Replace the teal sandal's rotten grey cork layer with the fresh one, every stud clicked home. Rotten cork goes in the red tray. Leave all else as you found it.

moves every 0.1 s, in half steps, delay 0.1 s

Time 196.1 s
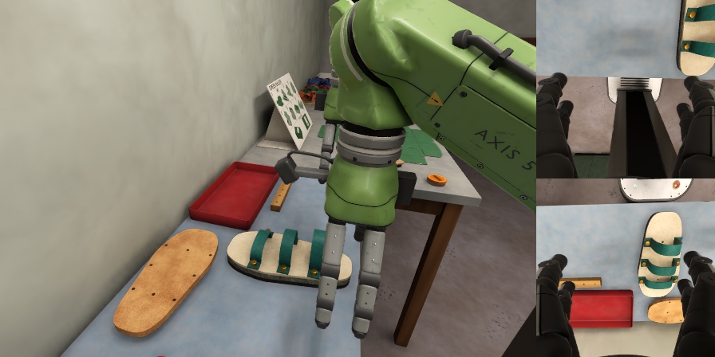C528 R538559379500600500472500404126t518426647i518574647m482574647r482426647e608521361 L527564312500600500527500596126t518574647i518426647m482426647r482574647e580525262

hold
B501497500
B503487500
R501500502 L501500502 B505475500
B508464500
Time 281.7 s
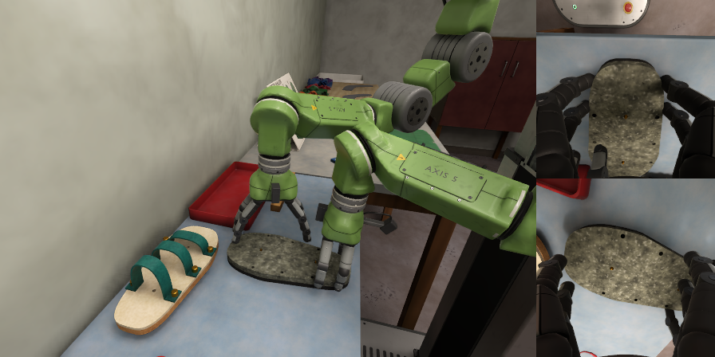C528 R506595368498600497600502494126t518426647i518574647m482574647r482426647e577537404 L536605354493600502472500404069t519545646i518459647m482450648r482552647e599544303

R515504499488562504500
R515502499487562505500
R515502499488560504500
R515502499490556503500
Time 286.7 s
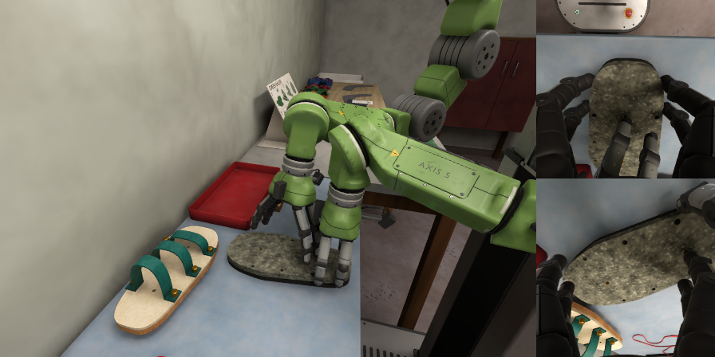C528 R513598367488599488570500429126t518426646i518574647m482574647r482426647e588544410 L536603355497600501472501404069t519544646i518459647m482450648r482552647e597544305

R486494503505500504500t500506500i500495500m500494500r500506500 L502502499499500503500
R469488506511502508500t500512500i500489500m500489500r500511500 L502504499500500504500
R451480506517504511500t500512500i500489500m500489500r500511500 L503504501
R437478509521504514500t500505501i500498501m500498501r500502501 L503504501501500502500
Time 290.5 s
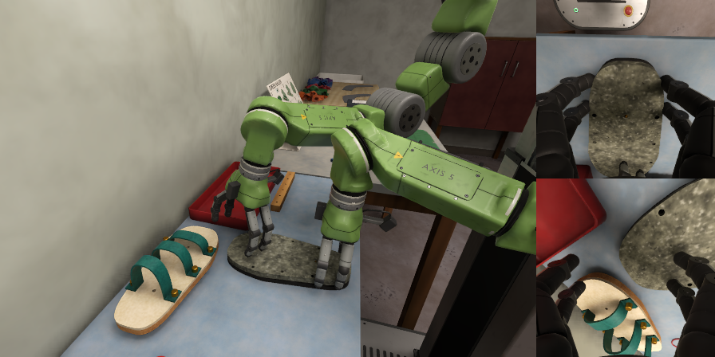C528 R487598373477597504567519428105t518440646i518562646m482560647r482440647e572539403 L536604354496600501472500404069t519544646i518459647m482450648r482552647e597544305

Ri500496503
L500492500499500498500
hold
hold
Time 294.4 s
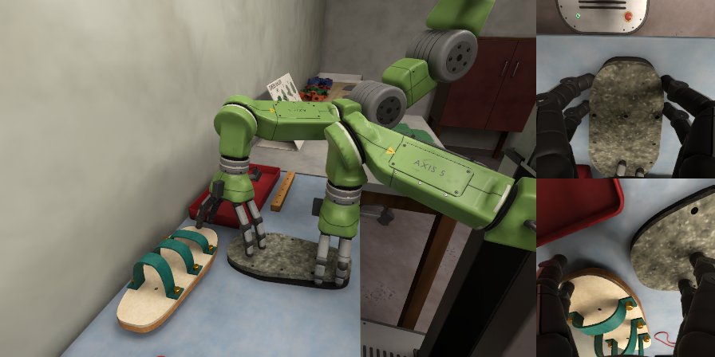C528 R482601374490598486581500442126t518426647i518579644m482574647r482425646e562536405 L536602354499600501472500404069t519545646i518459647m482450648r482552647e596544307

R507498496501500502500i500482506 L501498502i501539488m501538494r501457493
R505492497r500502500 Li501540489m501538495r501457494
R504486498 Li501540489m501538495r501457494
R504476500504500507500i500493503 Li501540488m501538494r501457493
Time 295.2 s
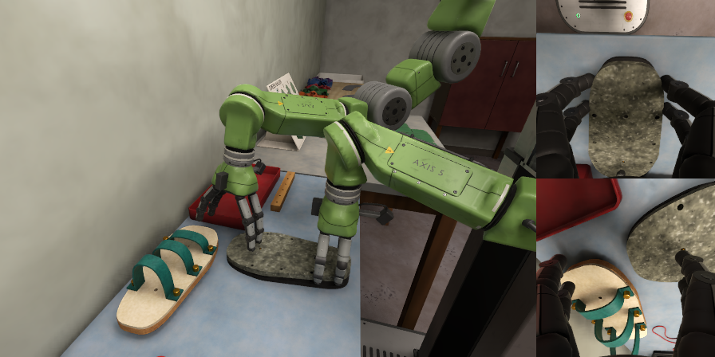C528 R483595373486598489581505442126t518426647i518569649m482574647r482426647e565535404 L536602355500600501472500404069t519545646i518459647m482450648r482552647e596544307

Li501540488m502538494r501457493
Li501540489m502538495r501457494
Ri500501500 L502496499i501540489m502538495r501457494
L500494500499500498500i501540488m502538494r502457493
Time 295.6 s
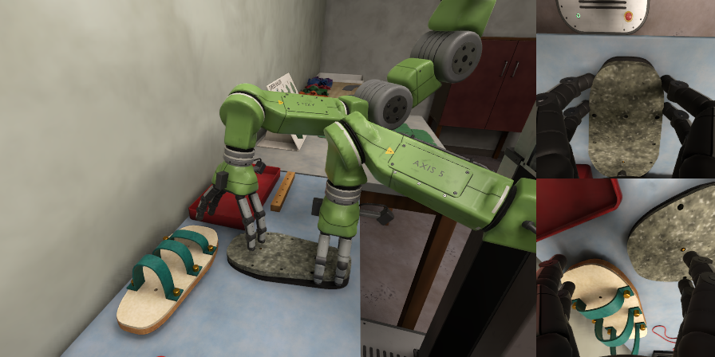C528 R483595373486598489581505442126t518426647i518573647m482574647r482426647e565535404 L536602355500600501472501404069t519545646i518459647m482450648r482552647e596544307

L501492502i501540488m502538494r502457493
L501492502499500498500i501540489m502538495r502457494
L501494502499500498500i501539489m502538495r502457494
Li501540488m502538494r502457493
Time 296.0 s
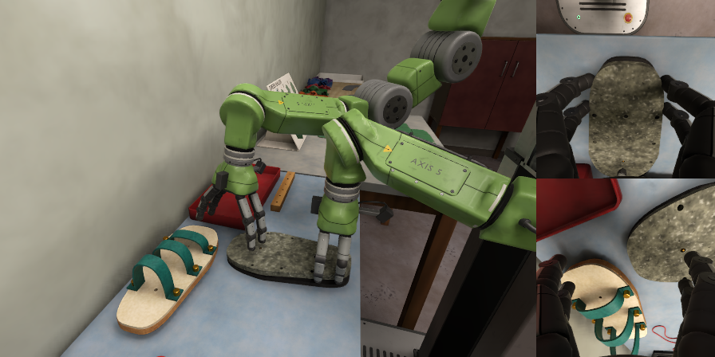C528 R483595373486598489581505442126t518426647i518574647m482574647r482426647e565535404 L535600355501600500472500404069t519545646i518459647m482450648r482552647e595544308

Li501540488m502538494r502457493
Li501540489m502538495r502457494
R504498500 Li501539489m502538495r502457494
R519494494504490495500 Li501540488m502538494r502457493
R536488487510478490500 Li501540488m502538494r502457493
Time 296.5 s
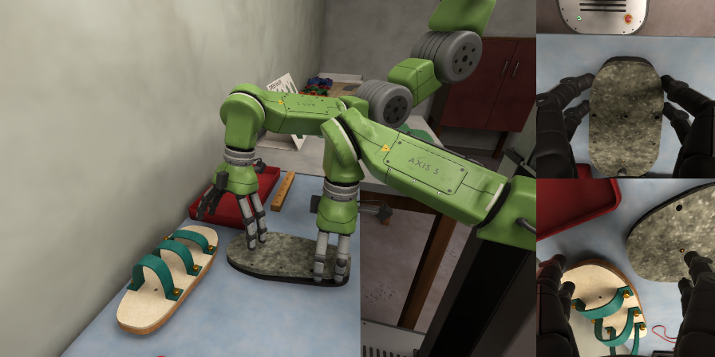C528 R485595372488599490583505444126t518426647i518574647m482574647r482426647e565535404 L535600355501600500472500404069t519545646i518459647m482450648r482552647e595544308

R555484479516466487500 Li502540489m502538495r502457494
R565482476518456483500t500501500m500499500r500501500 Li502539489m502538495r502457494
R550488482513446486500t500505501i500493502m500493502r500507502 Li502540488m502538494r502457493
R528494489502438492500t500501500i500498500m500498500r500501500 Li502540488m502538494r502457493
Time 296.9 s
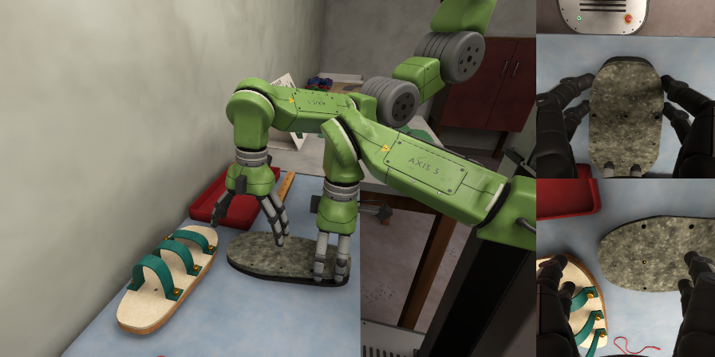C528 R496592368499600499596501474126t518428647i518573647m482572647r482429647e567532401 L535600355501600500472500404069t519545646i518459647m482450648r482552647e595544308

R516502496497436495500t500504501i500493502m500493502r500507502 Li502540489m502538495r502457494
R510502497496436497500t500498499i500502499m500502499r500497499 Li502540489m502538495r502457494
R509502495496436497500r500497499 Li502540488m502538494r502457493
R509502495496436497500 Li502540488m502538494r502457493
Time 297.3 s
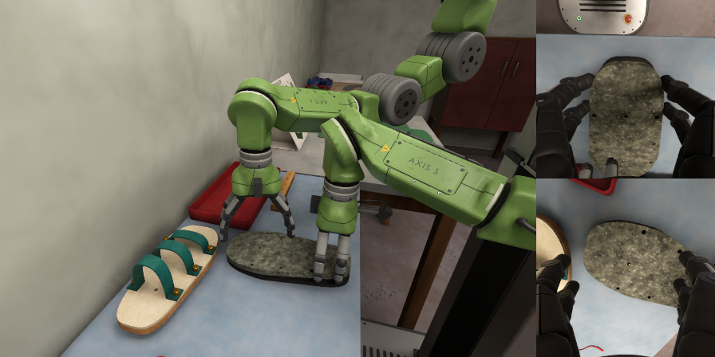C528 R499593367503600497598498522126t518428647i518570647m482570648r482429647e567531401 L535600355501600500472500404069t519545646i518459647m482450648r482552647e595545308

R510502497495436498500 Li502540489m502538495r502457494
R510502497495436498500 Li502539489m502538495r502457494
R510502497496436497500 Li502540488m502538494r502457493
R509500495496436497500 Li502540488m502538494r502457493
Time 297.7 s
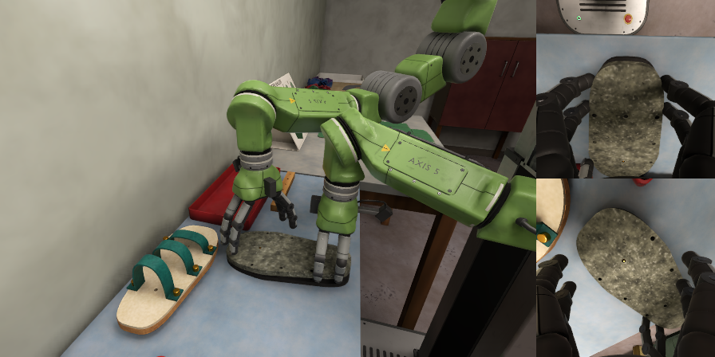C528 R500593366506600496576498565126t518427646i518572647m482572647r482428647e566530400 L535600355501600500472500404069t519545646i518459647m482450648r482552647e595544308

R509502495495438498500 Li502540489m502538495r502457494
R509502495495440498500 Li502540489m502538495r502457494
R508504498497448499500 Li502540488m502538494r502457493
R508510498497460499500 Li502540488m502538494r502457493
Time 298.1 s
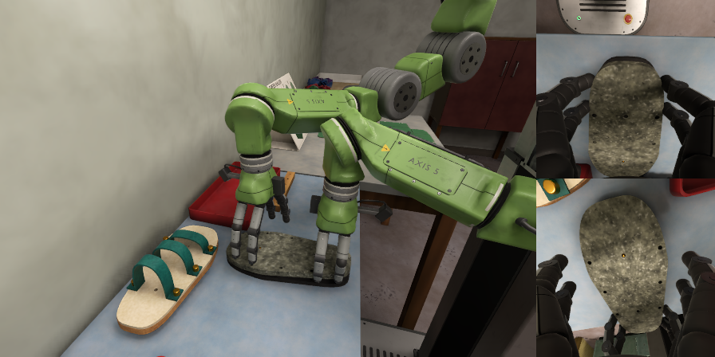C528 R502594365510599497541499591126t518427646i518572647m482572647r482428647e566528400 L535600355501600500472500404069t519545646i518459647m482450648r482552647e595545308

R508522498497476499500 Li502540489m502538495r502457494
R506534499 Li502539489m502538495r502457493
R504538500500498500500 Li502540488m502538494r502457493
R506534499t500504501i500498500m500498500r500502500 Li502540488m502538494r502457493
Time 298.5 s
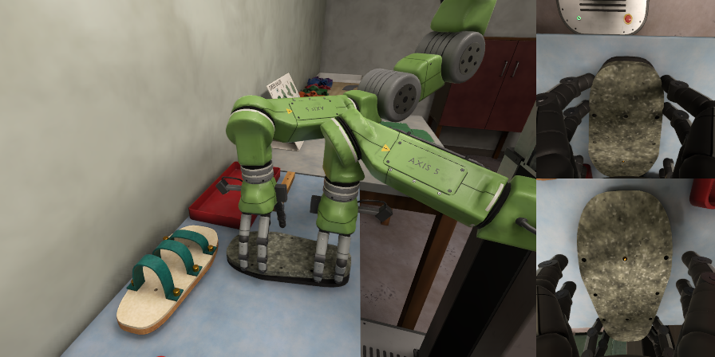C528 R503601365511599497530500595126t518427646i518572647m482572647r482428647e565530399 L535600355501600500472500404069t519545646i518459647m482450648r482552647e595545308

R504520500t500506500i500496500m500496500r500505500 Li502540489m502538495r502457494
Ri500496500m500496500 Li502540489m502538495r502457493
Rt500503500i500496500m500496500r500504500 Li502540488m502538494r502457493
Rt500503500i500496500m500496500r500499500 Li502540488m502538494r502457493
Ri500496500m500501500r500499500 Li502540489m502538495r502457494
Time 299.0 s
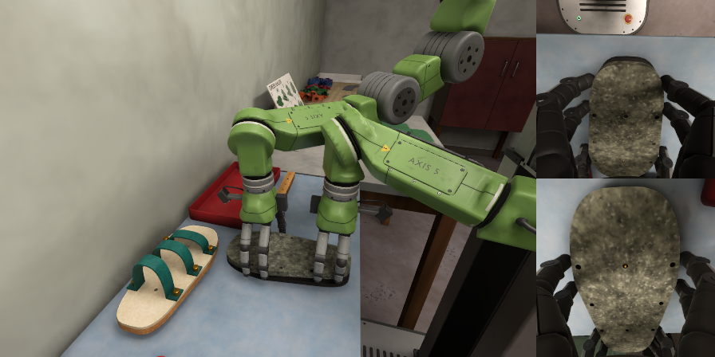C528 R503604364511599497530500595115t518434647i518565647m482567647r482431647e565531399 L535600355501600500472500404069t519545646i518459646m482450648r482552647e595544308

Rt500501500i500501500m500499500r500501500 Li502539489m502538495r502457493
Rt500509502i500486502m500484503r500517503 Li502540489m502538495r502457493
Rt500520503i500468503m500467503r500533503 Li502540488m502538494r502457493
Rt500529502i500456500m500455501r500545501 Li502540488m502538494r502457493
Rt500528502 Li502539489m502538495r502457494
Li502539489m502538495r502457493
Li502540489m502538495r502457493
Li502540488m502538494r502457493
Li502540488m502538494r502457493
Li502539489m502538495r502457494
Li502539489m502538495r502457493
Li502540489m502538495r502457493
Li502540488m502538494r502457493
L502500499t499481497i501531493m502529497r502467497
Lt500493499i501511499m501510500r501489500
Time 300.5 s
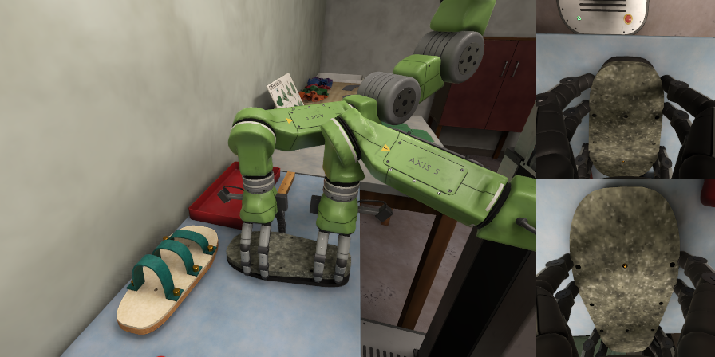C528 R503604364511599497530500595111t519436647i518563647m482565647r482435647e566531399 L535601355501600500472500404070t518545646i518459647m482450648r482552647e595545308

L503498501t500501500i500499500m500499500r500501500
Li500499500m500499500r500501500
Lt500501500i500499500m500499500r500501500
Lt500502500i500499500m500498500r500502500
Lt500507500i500493500m500494500r500505500
Lt500513500i500483500m500487500r500511500
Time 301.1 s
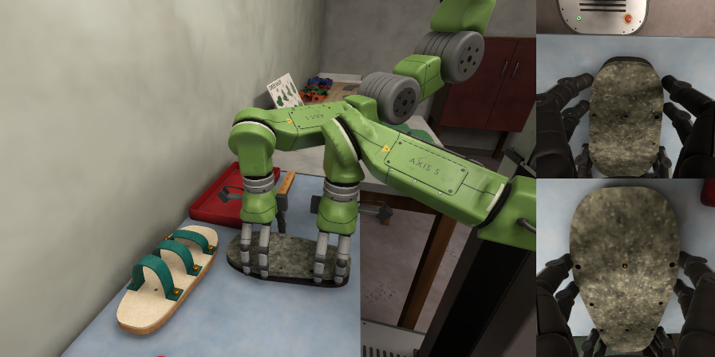C528 R503604364510599497530500595111t519436647i518563647m482565647r482435647e566531399 L535600355501600500472500404079t518550646i518454647m482445648r482557647e595544308

Li500485500m500489499r500509500
Lm500495499r500504500
Lm500500499r500499500
Lm500502499r500497499
